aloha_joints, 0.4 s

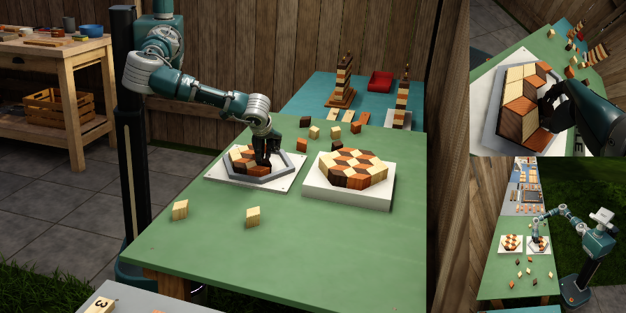R joints 61 94 -78 92 130 -64 -87, 395 -442 46, 3 -1 -100, 36 93 0, 30, tips 15 24 124, 24 69 125, 6 70 125, -10 43 56, -22 42 51. Torso joints 680. Base. Camera 298 -1746 650, 1 91 -41, 100 0 1
[1.064, 1.638, -1.356, 1.599, 2.268, -1.116, -1.513, 0.32, 0.015, 0.024, 0.124, 0.024, 0.069, 0.125, 0.006, 0.070, 0.125, -0.010, 0.043, 0.056, -0.022, 0.042, 0.051, 0.680, 0.000, 0.000, 0.000]

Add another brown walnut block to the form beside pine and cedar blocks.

[1.069, 1.630, -1.335, 1.628, 2.177, -1.128, -1.429, 0.38, 0.015, 0.021, 0.125, 0.024, 0.072, 0.126, 0.006, 0.073, 0.125, -0.010, 0.041, 0.056, -0.022, 0.042, 0.051, 0.680, 0.000, 0.000, 0.000]
